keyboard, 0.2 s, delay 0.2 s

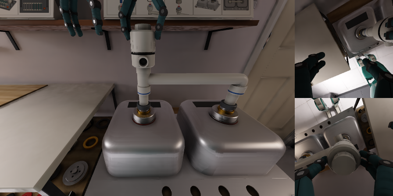R -14 -20 357, 0 100 -1, -94 0 35, 75, tips 0 -47 145, 12 45 146, -12 45 146. L -181 -31 353, 0 100 0, 87 0 -49, 93, tips 0 56 146, 12 -55 147, -12 -55 146. Base. Head 0 30. Camera 267, 0 50 87, 100 0 0

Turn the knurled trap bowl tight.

R> w1 q23 z11
